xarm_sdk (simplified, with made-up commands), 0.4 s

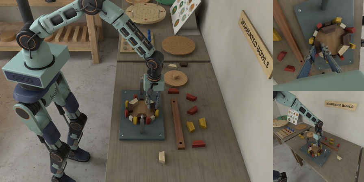R 612 35 74, 0 0 -100, -96 -28 0, 23. Base. Camera 802 -863 1042, -21 69 -69, 96 29 0
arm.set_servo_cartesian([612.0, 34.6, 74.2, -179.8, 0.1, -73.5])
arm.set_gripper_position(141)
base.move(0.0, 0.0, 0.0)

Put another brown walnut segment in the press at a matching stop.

arm.set_servo_cartesian([612.6, 34.5, 65.3, -179.7, 0.1, -73.5])
arm.set_gripper_position(241)
